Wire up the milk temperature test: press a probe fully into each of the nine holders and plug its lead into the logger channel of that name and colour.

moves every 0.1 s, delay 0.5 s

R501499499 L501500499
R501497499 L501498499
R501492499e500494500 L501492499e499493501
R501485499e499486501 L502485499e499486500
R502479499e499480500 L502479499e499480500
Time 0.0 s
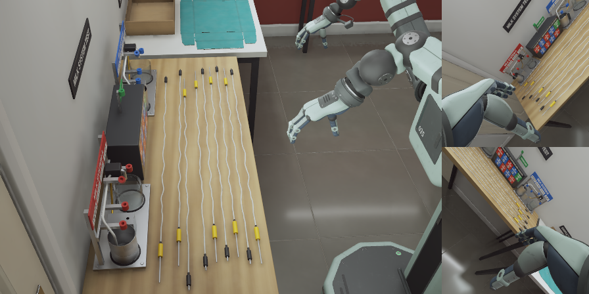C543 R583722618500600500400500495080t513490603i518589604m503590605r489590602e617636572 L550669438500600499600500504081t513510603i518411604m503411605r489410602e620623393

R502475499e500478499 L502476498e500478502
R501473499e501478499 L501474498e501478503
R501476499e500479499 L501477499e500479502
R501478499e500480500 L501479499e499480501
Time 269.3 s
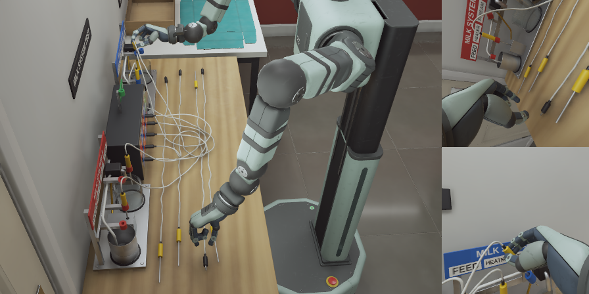C543 R427708598427538443432457559008t514530603i520551605m505551605r491536547e512653635 L488741417501594466600500505012t513478604i512443605m505464562r492466555e527626426

Ri500501500m500501500
Rt500499500i500502500m500502500
R501498499
R500497498m500501500
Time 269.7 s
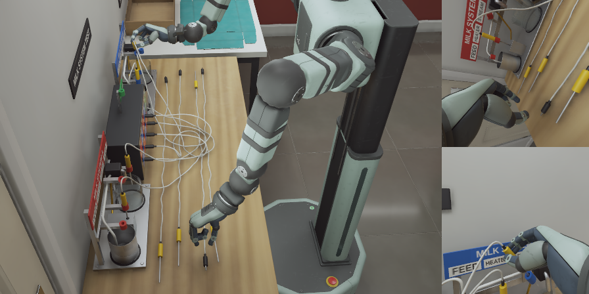C543 R427708598427538443432457559010t514529604i520552605m505552605r491536547e512653635 L488741417501594466600500505012t513478604i512443605m505464562r492466555e527626426

hold
R501498499
hold
hold
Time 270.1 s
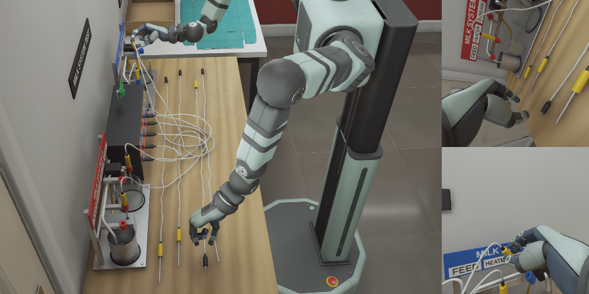C543 R427707598427538443432457559013t514528604i520553605m505553605r491536547e512652635 L488741417501594466600500505012t513478604i512443605m505464562r492466555e527626426

R501499500
hold
hold
hold
Rt499501501i500497500m500498501r501498509
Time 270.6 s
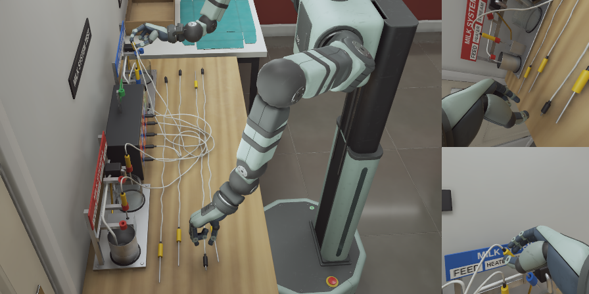C543 R427707597427538443432457559014t513527604i520554605m505554605r491536547e512652635 L488741417501594466600500505012t513478604i512443605m505464562r492466555e527626426

Rt499502501i500495500m500496501
Rm500496500
Rt500505500i500495500m500494500
Rt500499500i500495500m500494500
Rt500502500i500499500m500499500
Rt502518493i498492497m499493496r500500499
R501500499t504535482i497486493m499486491r500500497
Rt505537478i497483491m499483489
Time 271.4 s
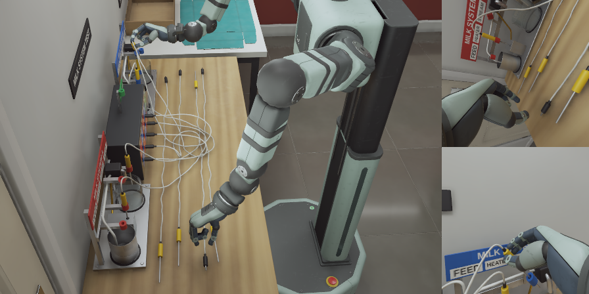C543 R427707597427538443432457559009t513528605i520550605m505551605r492534555e512652635 L488741417501594466600500505012t513478604i512443605m505464562r492466555e527626426

Rt504530484i497485493m499486492
Rt503523489i499487495r500500498
Rt503518492i502491497m499489495r500500498
Rt502512495i502495498m500493496
Rt501504498i500499499m500496498r500501499
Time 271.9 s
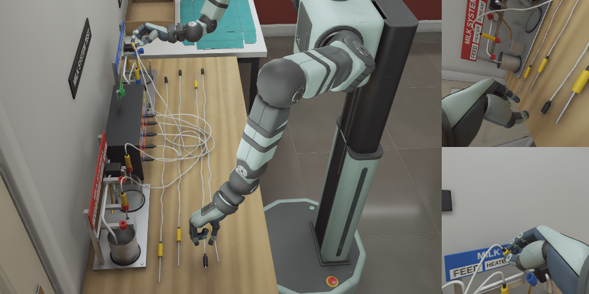C543 R427707597427538443432457559004t513531604i520547605m505548605r492534555e512652635 L488741417501594466600500505012t513478604i512443605m505464562r492466555e527626426

Rt501498501i500501500m501500500
hold
Ri500499500r500500501
Rr500500502
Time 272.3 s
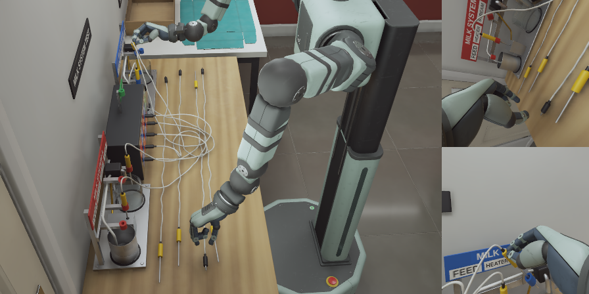C543 R427706598427538443432457559000t513538602i519544604m505547605r492534552e512652635 L489740417501594465600501505012t513478604i512443605m505464562r492466555e527626426

hold
hold
hold
hold
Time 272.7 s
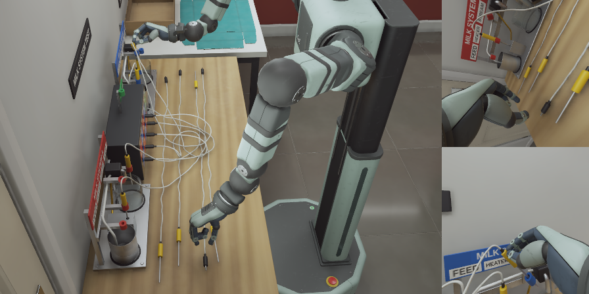C543 R427706598427538443432457559000t513538602i519546604m505546604r492535551e512652635 L489741417501594465600501505012t513478604i512443605m505464562r492466555e527626426

hold
R500501499
R501502501
R501503502
R500505503
R500508505
R500510506
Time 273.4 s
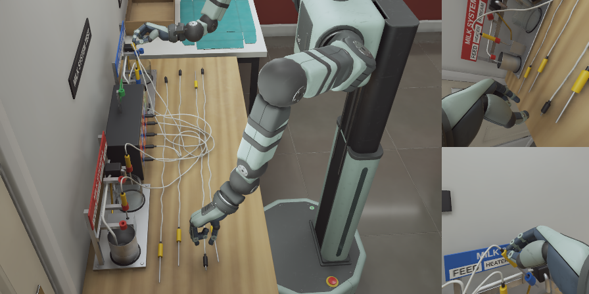C543 R427706598427538443432457559000t513538602i520546605m505546604r492535553e512652635 L489741417501594465600501505012t513478604i512443605m505464562r492466555e527626426

R500511506
R500510506
R500509505
R500509505
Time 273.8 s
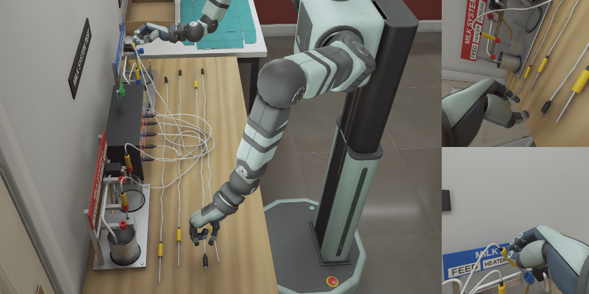C543 R427707599427538443432457559000t514537603i520546605m505546604r492535553e512653636 L488741417501594466600500505012t513478604i512443605m505464562r492466555e527626426

R500508505t499502499m500499499
R501507505
R501504503i500498500m500499500
R501500501
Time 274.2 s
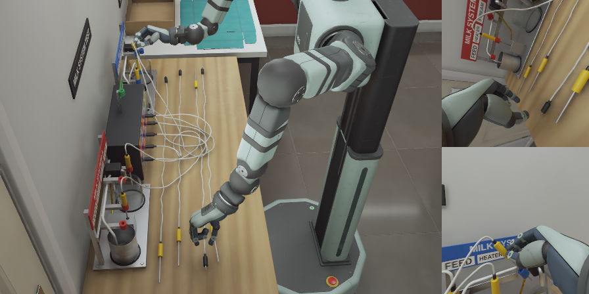C543 R427711601427538443432457559000t514536603i520546605m505546604r492535553e512655635 L489741417501594466600500505012t513478604i512443605m505464562r492466555e527626426

Rt499494502i500501501m500503502r500499502
Rt499498502i500498500m500499501r500499503
Rt500500502i500496500m500497501
Rt500495501i500504500m500503500
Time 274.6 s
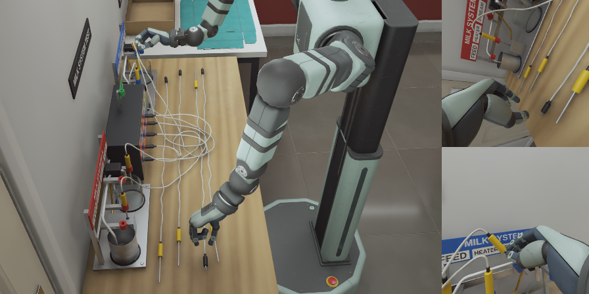C543 R427715604427538443432457559000t513537602i520546605m505545604r492535553e512658635 L488741417501594466600500505012t513478604i512443605m505464562r492466555e527626426

Rt500491500i500509500m500508500
Rt500488500i500514500m500512500
R502499501i500510500
Ri500505500
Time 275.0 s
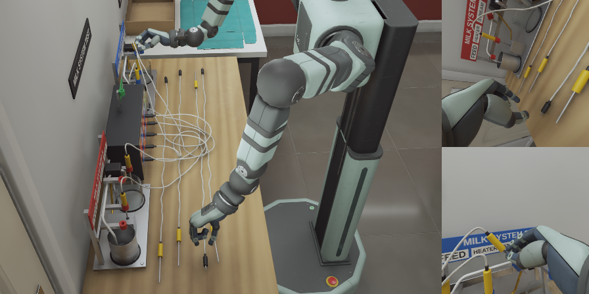C543 R427716604427538443432457559000t512534604i520546605m505547605r492534554e512658634 L488741417501594466600500505012t513478604i512443605m505464562r492466555e527626426

hold
hold
hold
hold
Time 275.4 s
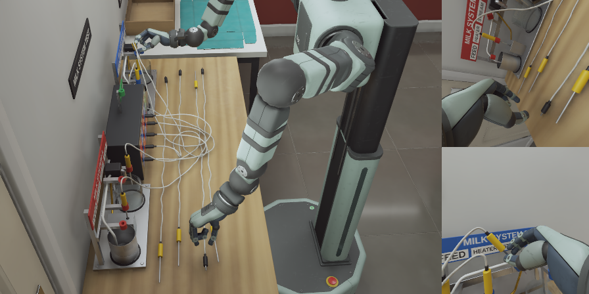C543 R427716604427538443432457559011t512527605i520551605m505552605r492534556e512658634 L488741417501594466600500505012t513478604i512443605m505464562r492466555e527626426

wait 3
R501499499
R501497498
R501493495
R500489491
R499485488
R499484486
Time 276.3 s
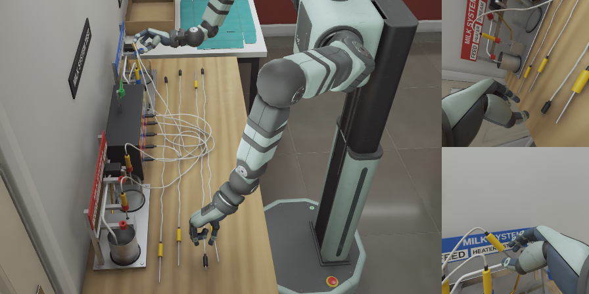C543 R427716604427538443432457559021t512522605i520557605m505557605r492534556e512658635 L488741417501594466600500505012t513478604i512443605m505464562r492466555e527626426

R498486486
R498491490
R499495494
R500497498
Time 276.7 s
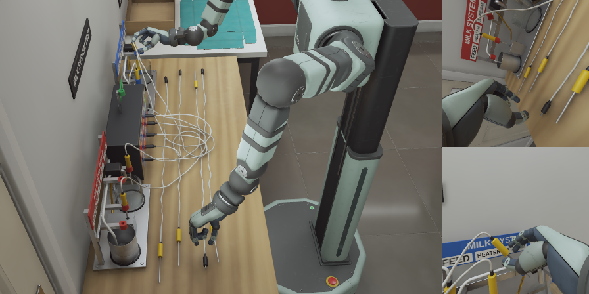C543 R427712601427538443432457559021t512522605i520557605m505557605r492534556e512656635 L488741417501594465600500505012t513478604i512443605m505464562r492466555e527626426

hold
hold
Rt500502500i500499500m500499500
Rt500505500i500496500m500495500
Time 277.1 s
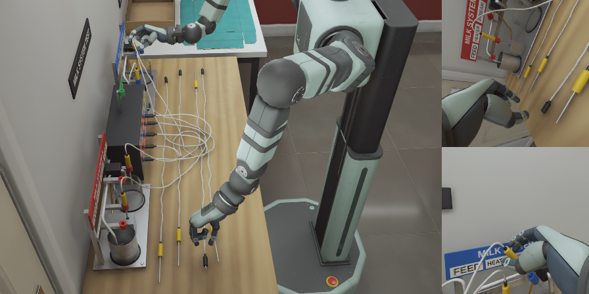C543 R426708596427538443432457559021t512522605i520557605m505557605r492534556e511653634 L488741417501594466600500505012t513478604i512443605m505464562r492466555e527626426

Rt500506500i500495500
Rt500506500i500495500m500494500
Rt500506500i500495500m500494500
Rt500506500i500495500m500494500
Rt500501500i500494500m500499500
Rt501514495i499494498m499493497r500500499
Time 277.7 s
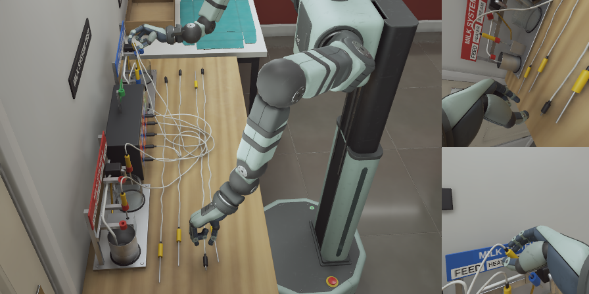C543 R426707596427538443432457559019t513524605i520555605m505555605r492534556e511652634 L488741417501594466600500505012t513478604i512443605m505464562r492466555e527626426

Rt504531485i497487494m499486492r500500498
Rt507543472i495480489m498479487r500500497
Rt507543470i495479488m498478485
Rt507541471i495478488m497478486r500500498
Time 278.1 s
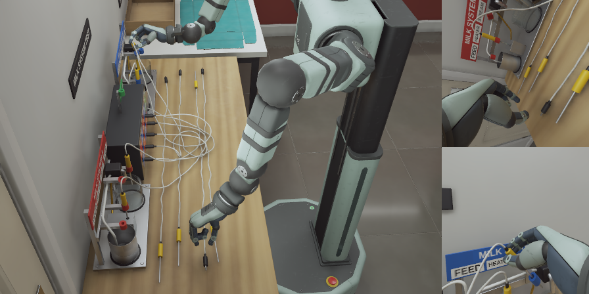C543 R426707596427538443432457559009t513528606i520550606m506550606r492534556e511652634 L488741417501594466600500505012t513478604i512443605m505464562r492466555e527626426

Rt507538474i494479489m497477486r500500498
Ri495482491m498479487r500500498
Rr500500498
R503498506t508533477r500500498
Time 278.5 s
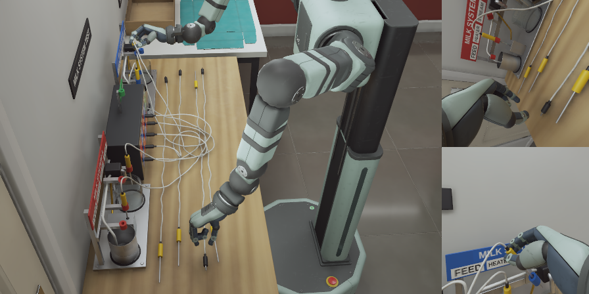C543 R426707596427538443432457559005t513531604i520548605m507549605r492534554e511652634 L488741417501594466600500505012t513478604i512443605m505464562r492466555e527626426

R503498505t507528482i497486493m499485490r500500499
Rt504510495i499497498m499496497r500500502
Rt502490502i501508501m500507500r500500505
Rt502485503i501510502m501510501
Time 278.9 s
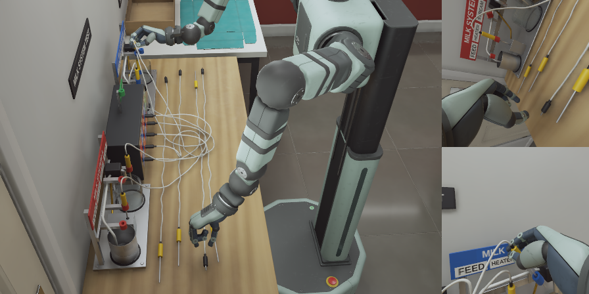C543 R425708594428538443431457558000t511539601i520544603m505545604r492534551e511652633 L488741416501594466600500505012t513478604i512443605m505464562r492466555e527626425

R503498507t502483503i501510502m501509501r500500504
R503498505t501486502m501507501
R503499502t500495501i500501500m500502500
R502499500t500501500m500499500
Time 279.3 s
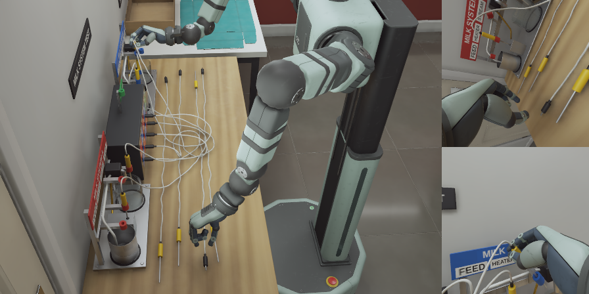C543 R425707594428538443431457558000t510539601i519545604m504546604r492534550e510652633 L488741417501594466600500505012t513478604i512443605m505464562r492466555e527626425

R502498500
hold
R502499500
hold
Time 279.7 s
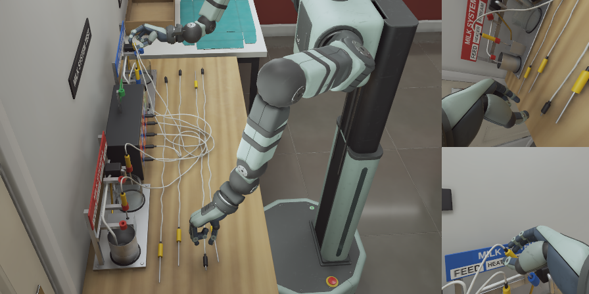C543 R426707597427538443432457559021t513522605i520556606m505556605r492534555e511652634 L488741417501594465600501505012t513478604i512443605m505464562r492466555e527626426

hold
hold
hold
R500500499
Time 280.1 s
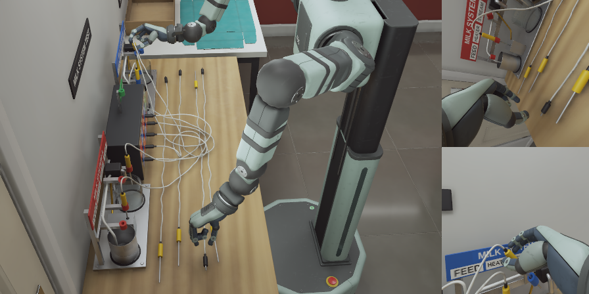C543 R426707597427538443432457559020t513523605i520555606m505555605r492534556e512652635 L488741417501594466600500505012t513478604i512443605m505464562r492466555e527626426

hold
R501499500
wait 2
Rt500503500i500497500m500497500
Rt500505500i500494500m500495500
R502500500t500505500m500495500
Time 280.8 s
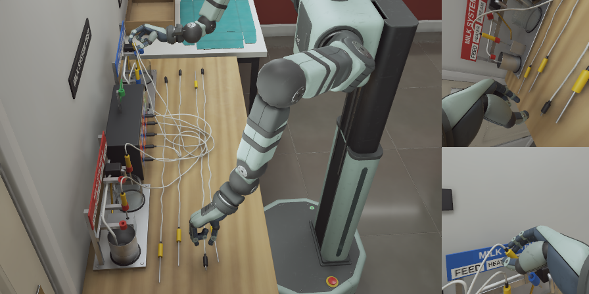C543 R426707596427538443432457559019t513523605i520555606m505555605r492534556e511652634 L488741417501594466600500505012t513478604i512443605m505464562r492466555e527626426

Rt500505500i500494500m500495500
Ri500494500m500494500
Rt500504499i500497499m500498499
Rt502521491i498490495m499490494r500500498
Rt505536479i496483490m499483489
Rt506542472i495478488m498479487r500500497
Ri495479489
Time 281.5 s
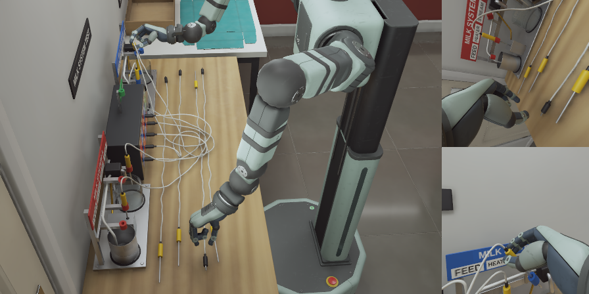C543 R426707596427538443432457559011t513527605i520550606m505550606r492534556e511652634 L488741417501594466600500505012t513478604i512443605m505464562r492466555e527626426

Rt507539474m500479487r500500498
Rt507538475r500500498
Rt507536477i495480490r500500498
R501500502t507538474i495478488r500500498
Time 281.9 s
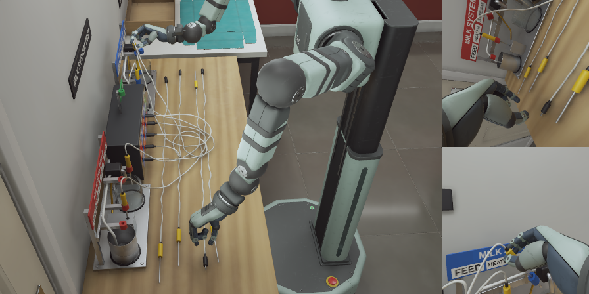C543 R426707596427538443432457559006t513529604i521548605m505549605r492534554e511652634 L488741417501594466600500505012t513478604i512443605m505464562r492466555e527626426

R501501502r500500498
R502503503r500500498
R502505505r500500498
R501507506
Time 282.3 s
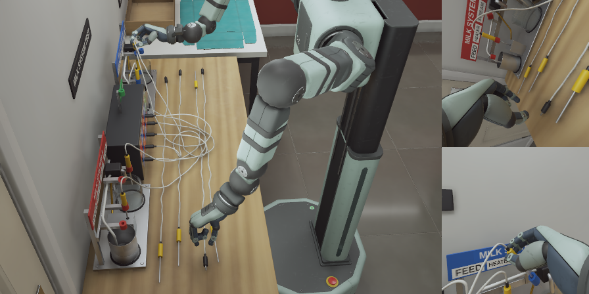C543 R426707596427538443432457559005t512531604i521548605m505549605r492534551e511652634 L488741417501594466600500505012t513478604i512443605m505464562r492466555e527626426

R501510509
R501513511t507538475r500501499
R502515512
R501514512
R502514512
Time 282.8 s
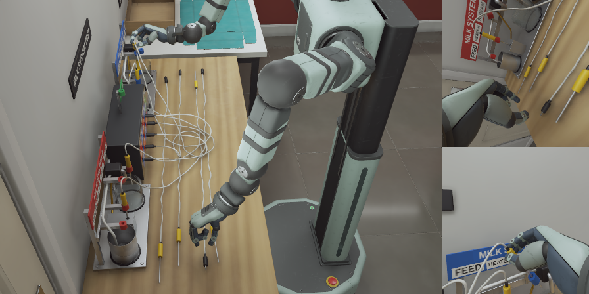C543 R426707596427537443432457559005t512531603i520548605m505549605r492534549e511653634 L489741417501594466600500505012t513478604i512443605m505464562r492466555e527626426

R503513510r499501499
R502512510
R502512510
hold
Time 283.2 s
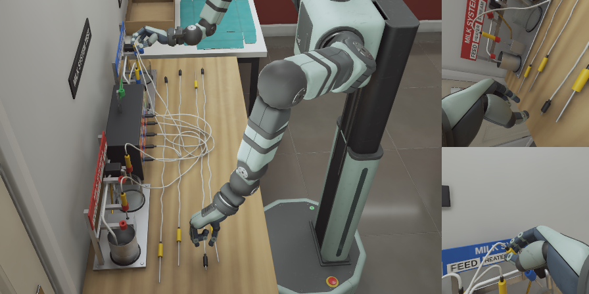C543 R426711598427537443432457559005t513531604i520549605m505549605r492535548e511655634 L489741417501594466600500505012t513478604i512443605m505464562r492466555e527626426

R503506506
hold
hold
R502505506
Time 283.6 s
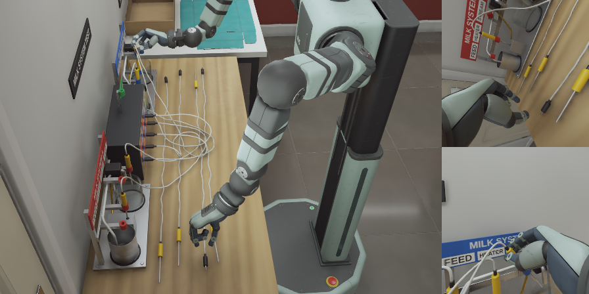C543 R426714601427537443432456559005t514531604i520549605m505549605r491535547e511658633 L489741417501594466600500505012t513478604i512443605m505464562r492466555e527626426

R501506506
R501507506
R501506506
hold
hold
